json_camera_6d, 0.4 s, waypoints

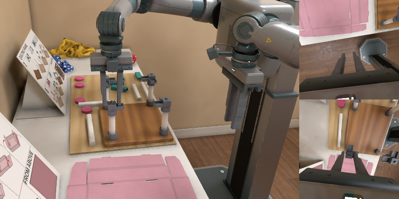R -127 6 1011, -4 89 45, 98 -6 21, 37. L 230 59 838, -4 89 45, -20 -45 87, 31. Base. Camera 640, 4 -89 -45
{"right": {"position": [-0.127, 0.006, 1.011], "rotation": [-0.212, -0.449, 0.868, 0.976, -0.057, 0.209], "gripper": 0.037}, "left": {"position": [0.230, 0.059, 0.838], "rotation": [-0.979, 0.053, -0.199, -0.202, -0.447, 0.872], "gripper": 0.031}, "base": [0.000, 0.000, 0.000]}

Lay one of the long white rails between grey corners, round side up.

{"right": {"position": [-0.183, -0.038, 1.040], "rotation": [-0.223, -0.448, 0.866, 0.974, -0.066, 0.216], "gripper": 0.030}, "left": {"position": [0.230, 0.058, 0.838], "rotation": [-0.980, 0.052, -0.192, -0.195, -0.449, 0.872], "gripper": 0.031}, "base": [0.000, 0.000, 0.000]}
